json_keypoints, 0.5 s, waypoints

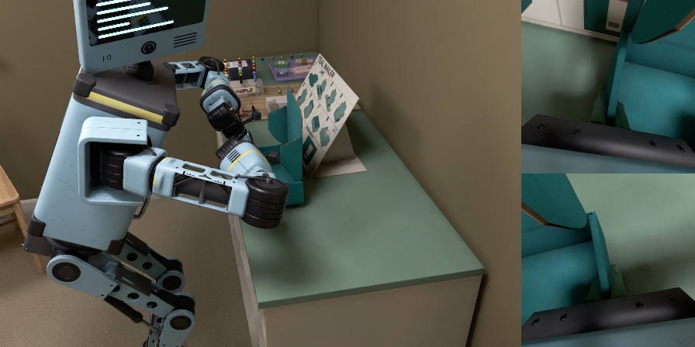R 452 -82 42, 58 -1 -82, -3 -100 0, 9. L 446 148 41, 56 -1 -83, -3 -100 0, 9. Base. Camera 227 -1326 918, 12 84 -53, 98 -17 -5
{"right": {"points": [383.0, -80.2, 139.8, 452.4, -67.4, 41.7, 451.6, -96.5, 41.7]}, "left": {"points": [378.5, 149.8, 140.3, 445.3, 133.8, 40.8, 446.0, 162.9, 40.9]}, "base": [0.0, 0.0, 0.000]}

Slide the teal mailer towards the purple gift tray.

{"right": {"points": [382.9, -79.4, 139.9, 452.6, -67.8, 42.0, 451.8, -94.3, 41.9]}, "left": {"points": [378.6, 149.6, 140.5, 445.1, 134.2, 40.9, 445.8, 161.2, 40.9]}, "base": [2.2, 87.0, 0.000]}
